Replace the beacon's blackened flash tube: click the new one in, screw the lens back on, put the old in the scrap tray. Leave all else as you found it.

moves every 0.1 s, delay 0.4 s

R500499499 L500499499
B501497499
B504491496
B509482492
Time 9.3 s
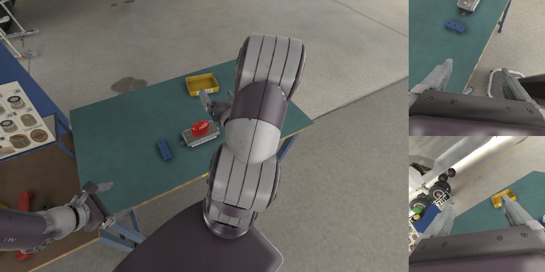C555 R508620384469513594591533525094e522545315 L432657304537575555568518429094e421548256

B513472488
B516463485
B519456481
B522451479
B525446477
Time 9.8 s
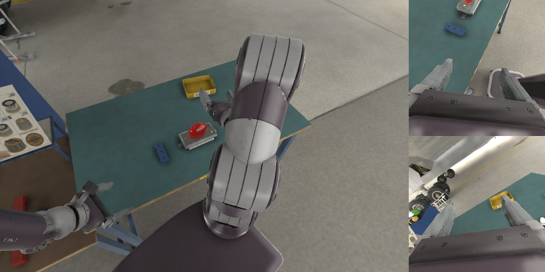C554 R508619385470513594591533525094e522545316 L433657305537575555568518429094e421548257

B526442475
L500500500 B526439474
B527438474
B527439474
B526442475
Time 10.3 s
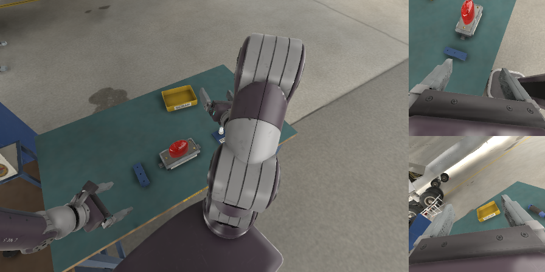C555 R508620384469513594591533525094e520545313 L432657304537575555568518429094e420547253

B524446477
B521451479
B519457481
B516465484
B513473488
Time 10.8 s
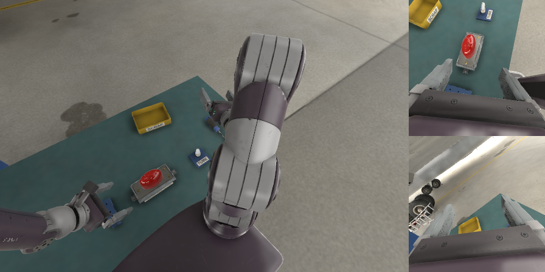C555 R508620384469513594591533525094e520545311 L432657304537576554568518429094e419548252

B509481492
B504490496
hold
hold
hold
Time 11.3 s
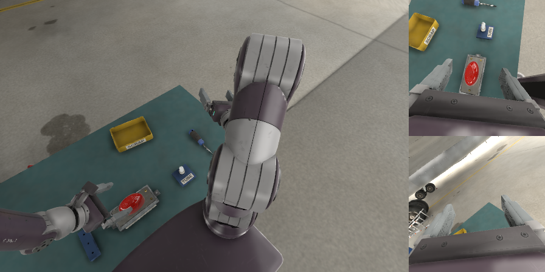C555 R507620384469513594591533525094e521545313 L432657303537576554568518429094e420547254

hold
hold
hold
hold
hold
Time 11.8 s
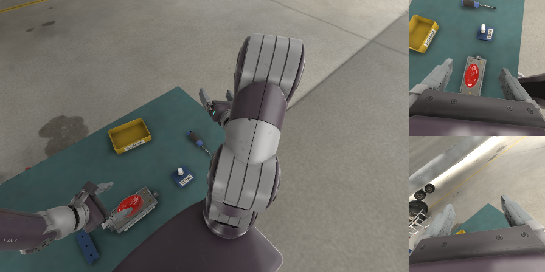C554 R508620384469513594591533525094e522545316 L432657305537575555568518429094e421548257

hold
hold
R500500500499500502500
R500502501497501504500
R501504502496502506500
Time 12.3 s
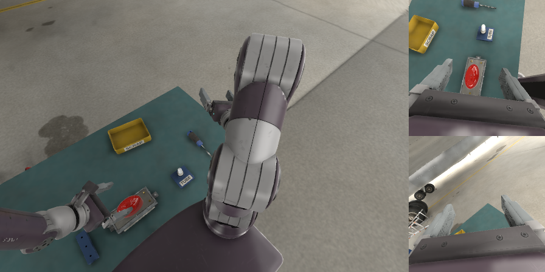C555 R508620384469513594591533525094e522545315 L432657304537575554568518429094e421548256

R501506503494502509500
R501507505492502512500
R501508506490504514500
R501510506489505517500
R502512506488506519500e498501504
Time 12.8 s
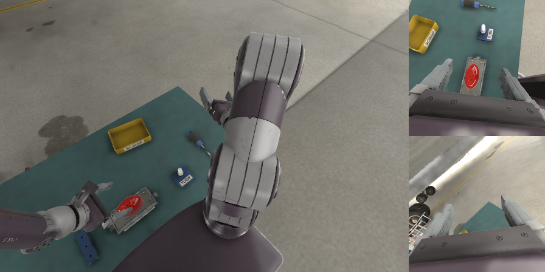C555 R508622385470516594589541521094e522545316 L432657304537575554568518429094e421548256

R502513507486508521500e498501503
R502514508484509524500e497500505
R502516508483511526500e498501506
R502517509483513527500e497502507
R502517509482515528500e497502507
